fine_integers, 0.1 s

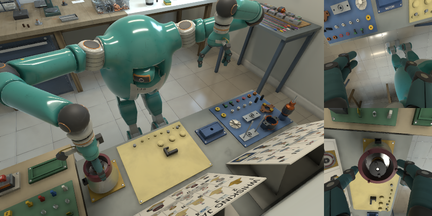R 485 -347 121, 1 0 -100, -99 -13 0, 86, tips 0 -54 145, 12 49 146, -12 49 146. L 304 248 240, -1 1 -100, -28 -96 0, 99, tips 0 60 146, 12 -56 147, -12 -56 147. Base. Camera 849 -295 709, -61 32 -72, 46 89 1
48513,-34697,12068,-23616,20716,-113,8612,0,-5401,14475,1151,4913,14642,-1152,4930,14630,30401,24763,24009,-31053,4367,108,9887,0,5975,14555,1151,-5622,14658,-1152,-5622,14657,0,0,0

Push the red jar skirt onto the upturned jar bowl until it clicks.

48512,-34697,14868,-23598,20734,-111,10252,0,-6201,14475,1151,6113,14642,-1151,5930,14630,33452,20344,21509,-30564,7341,148,8376,0,5375,14555,1152,-4422,14658,-1152,-4422,14657,-5,-2,0
